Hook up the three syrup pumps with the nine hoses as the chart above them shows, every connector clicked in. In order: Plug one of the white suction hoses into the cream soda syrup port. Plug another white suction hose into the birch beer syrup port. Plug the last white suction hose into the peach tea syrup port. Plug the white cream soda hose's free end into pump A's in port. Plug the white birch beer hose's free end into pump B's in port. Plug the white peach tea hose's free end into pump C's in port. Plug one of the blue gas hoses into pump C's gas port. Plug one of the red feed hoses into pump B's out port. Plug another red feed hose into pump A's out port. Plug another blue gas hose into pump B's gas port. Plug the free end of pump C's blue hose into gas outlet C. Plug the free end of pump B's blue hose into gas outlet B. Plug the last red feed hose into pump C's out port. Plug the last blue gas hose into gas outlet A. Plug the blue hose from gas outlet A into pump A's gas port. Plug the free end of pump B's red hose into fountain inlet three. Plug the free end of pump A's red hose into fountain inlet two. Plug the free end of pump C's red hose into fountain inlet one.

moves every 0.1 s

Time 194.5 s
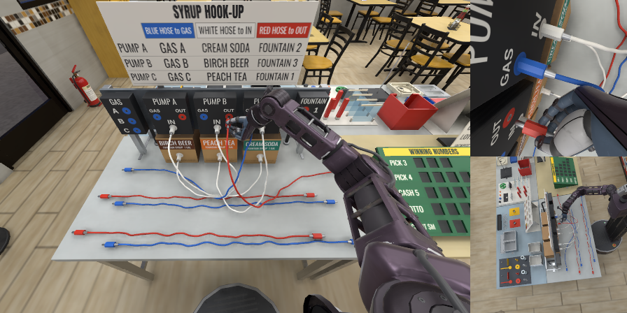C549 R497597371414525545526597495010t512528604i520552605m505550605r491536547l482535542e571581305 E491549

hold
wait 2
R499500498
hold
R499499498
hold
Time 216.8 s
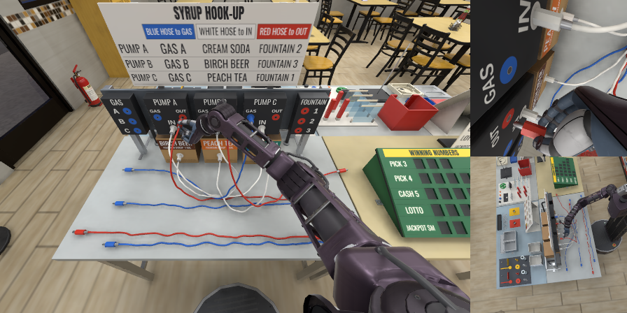C549 R455598371411502545500600495010t514526604i520550605m506548605r491536547l481535543e540590307 E491549

Rt501511497i499492497m499495498
R500500499
hold
hold
R500499498
hold
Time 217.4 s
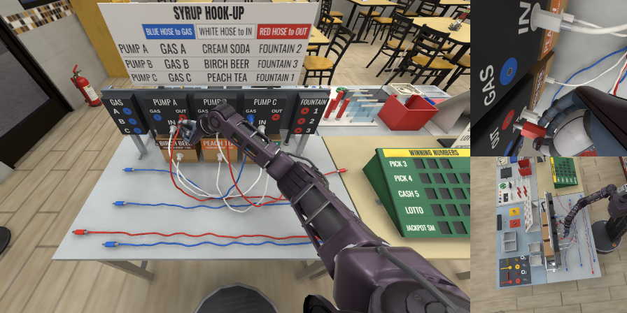C549 R455599371411502545500600495010t513525605i520549605m505548605r491536547l481535543e540590307 E491549

hold
hold
R499501501498500500500
R499501504495499500500
R499500505
R499499504
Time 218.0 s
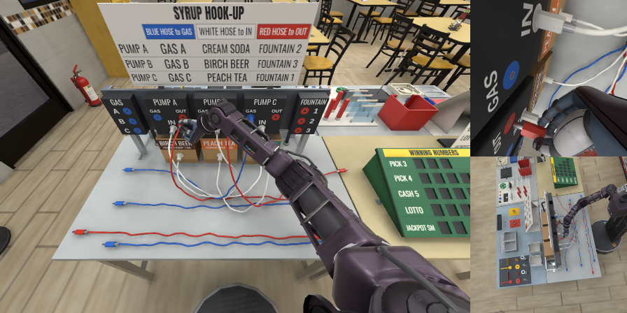C549 R455599373410504544500600491010t513525605i520549605m505548605r491536547l481535543e539589308 E491549

R499499503
R500499504
R500500506
R500500507
R500499505t504513496
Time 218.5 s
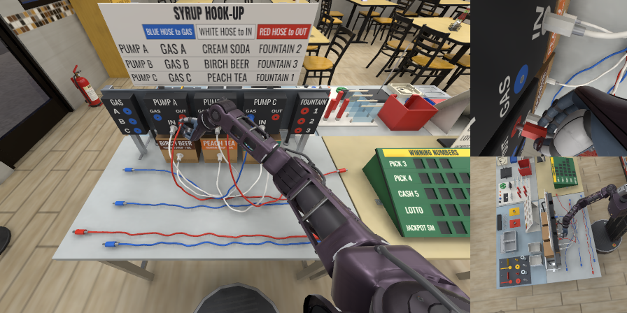C549 R455599376410504544500600491010t512526604i520549605m505548605r491536547l481535543e537587309 E491549

R500499504t505515495m500494497
Rt505517495i498491497m500493497
Rt505517494m500492496
Rt504517494
Ri499490496
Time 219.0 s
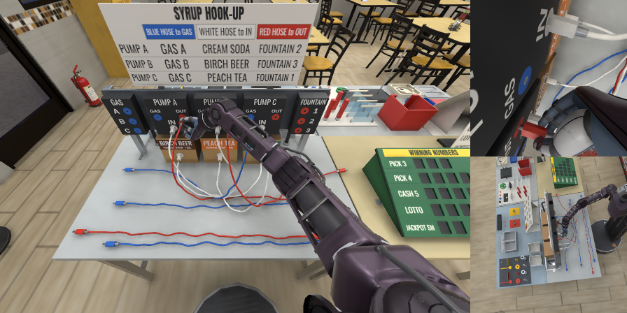C549 R455599376410504544500600491010t513526604i520550605m505548605r491536547l481535543e537587309 E491549

hold
R499499502499501500500t505525490i498486494m499488494
R499498503497502500500t506529486i497484493m499486492
R499498504497502500500t506531485i496483493m499484492
R500499507498502500500
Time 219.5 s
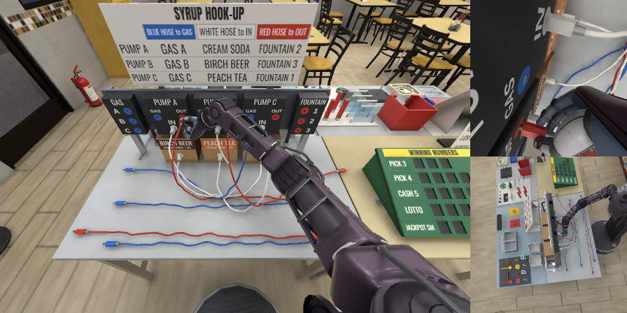C549 R455599377411506545500599487009t513527604i522549605m505548605r491536547l481535543e536586310 E491549

R501499509499501500500m498483491
R501500510499501500500m501485491
R500500511
R500500512
R499500511t512530486m504484492
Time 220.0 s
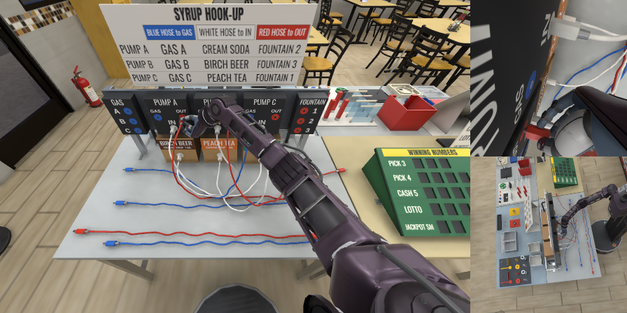C548 R456599380411506545500599486007t508528603i521547605m500549605r491536547l481535543e535585312 E491549

R499500511499501500500t508530486
R498500510
hold
R499500508
R498500503
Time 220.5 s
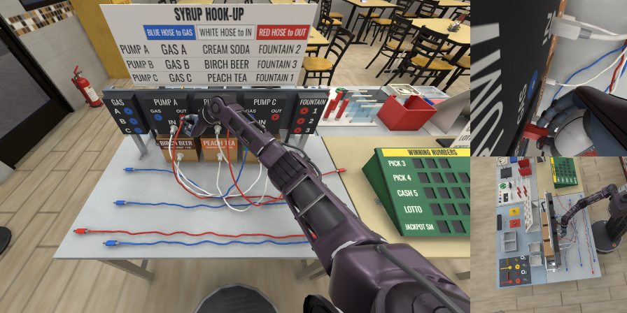C548 R456599380411507545500599484008t510528604i521548605m505550606r491536547l481535543e534584312 E491549

R498500500502501500500
R497499498
R497499498
R497499498501500500500
hold
hold
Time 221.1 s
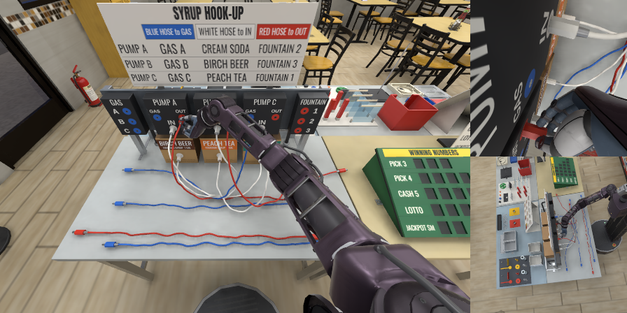C549 R455599378412506546500599486008t511528604i522548605m506549606r491536547l481535543e535585310 E491549

R498499499t502516494i497492497m499491496
Rt499500500i500499500m500499500
Rt500498500i500502500m500502500
Rt500497500i500504500m500504500
Rt501491499i500510499m500512499r500500501l500500501
Rt501482500i499520499m500521498r501497503l501498504
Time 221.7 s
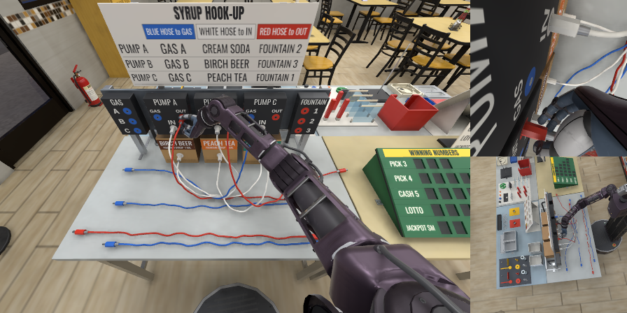C549 R455599378411506546500599486024t512520604i522556605m505558606r491536547l481535543e535585310 E491549

Rt501487500i499516500m500515499r500498505l500499503
Rt501494500i498508500m500506499r500499503l501498504
Rm500499500r500500502l500499503
Ri499499500r500501503l501499503
hold
Rr500500502
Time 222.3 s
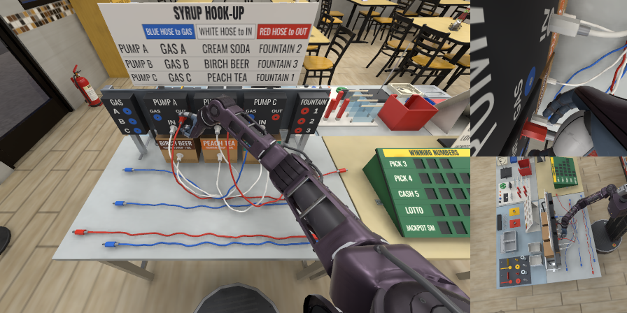C549 R455599378411506546500599486044t513511604i520568605m505567605r491534553l482533549e535585310 E491549

R507499495r500500502l500500501
R519497490501499499500
R531489482505495497500r500500501
R536476473511489495500e546500497
R539469468515484491500
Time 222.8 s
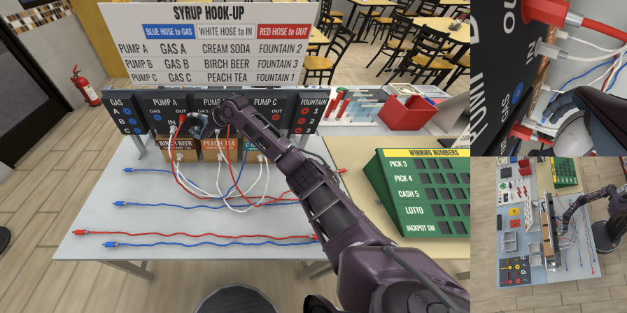C549 R466594371409507541504600493044t513511604i520567605m505567605r492534555l482533550e548588308 E491549

R544467467518481488500
R551470472518481486500e558473496
R557476478518482484500e564462492
R562483485518483483500e562459486
R564489490517484482500e555464480
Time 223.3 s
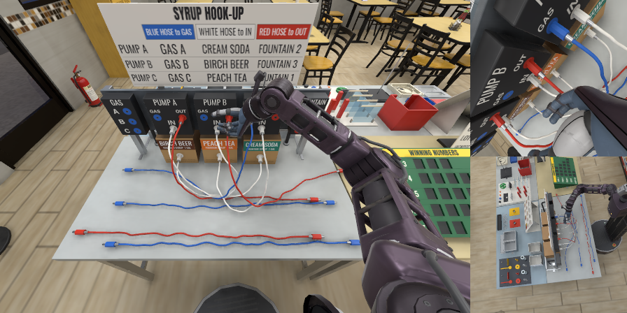C549 R489583359404519519523594524044t513511604i520567605m505567605r492534555l482533550e577574304 E491549

R566493494517484481500e549466476
R565497496516485480500e541473474
R565502495516486478500e536480472
R562509492515486476500
R558518488515487475500
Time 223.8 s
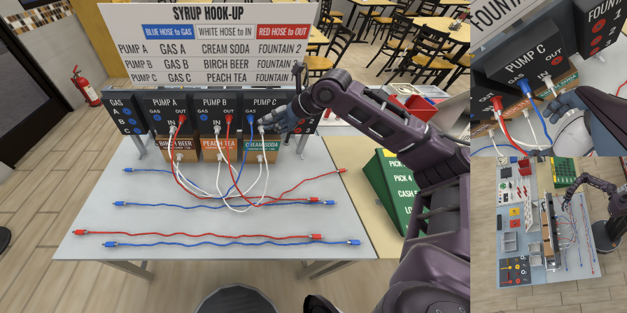C549 R523582355413549504542570557044t513511604i520567605m505567605r492534555l482533550e598562291 E491549

R552527484513487475500
R548534481512487474500
R545538480512487474500
R543540479511487473500
R541540478510488473500
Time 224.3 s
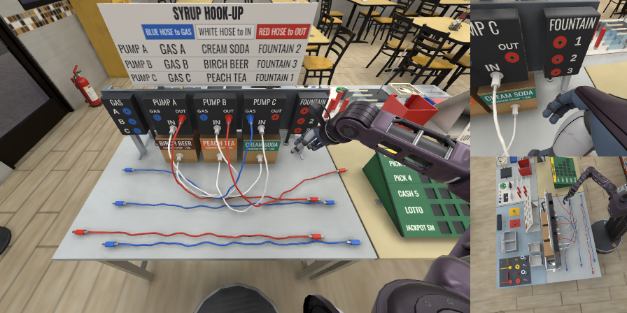C549 R552601346446584502549530582044t513511604i520567605m505567605r492534555l482533550e609560274 E491549

R540541479509488472500
R539540479508487472500
R537539480506487473500
R536539481505487473500
R535540482505486472500
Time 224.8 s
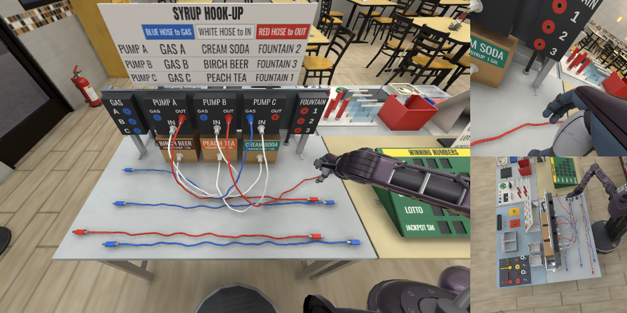C549 R573622336490599507535497594044t513511604i520567605m505567605r492534555l482533550e613558263 E491549

R532540483504486472500
R527542486503485472500
R518545490502485473500
R511544495501487478500
R504540499501491484500
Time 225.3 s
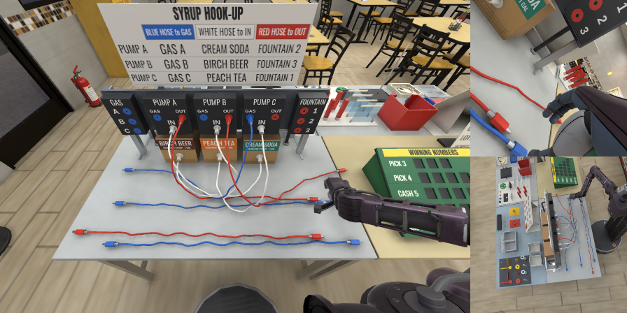C549 R586642330529595514508483598044t513511604i520567605m505567605r492534555l482533550e612566264 E491549

R501529500500495491500
R499513500
R499502500500500499500
hold
hold
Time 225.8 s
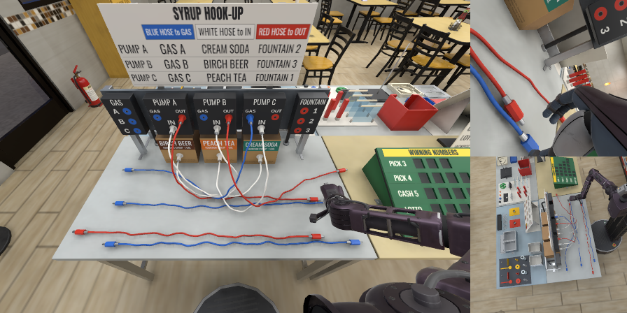C549 R587651330539591516499483599044t513511604i520567605m505567605r492534555l482533550e610571266 E491549

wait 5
R499500501
Re500504496
Re501507491
Re501509489
Re501509489
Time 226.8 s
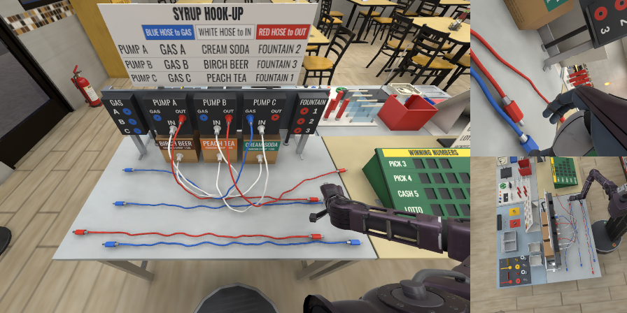C549 R587652330539591516500483599044t513511604i520567605m505567605r492534555l482533550e610574263 E491549

Re500511488
Re500512487
Re499513486
Re498514485
R499499500e497516483
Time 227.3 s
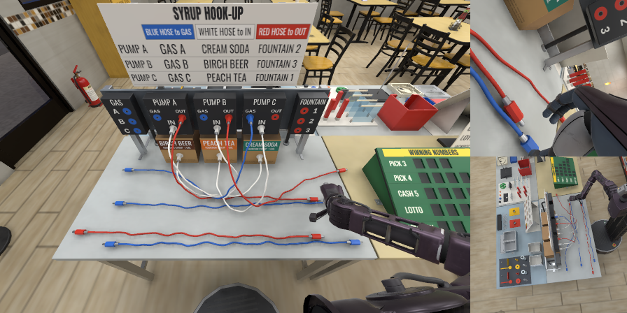C549 R587651330539591516500483599044t513511604i520567605m505567605r492534555l482533550e610580257 E491549

Re495519482
Re493522481
Re491524479
Re489525479
hold
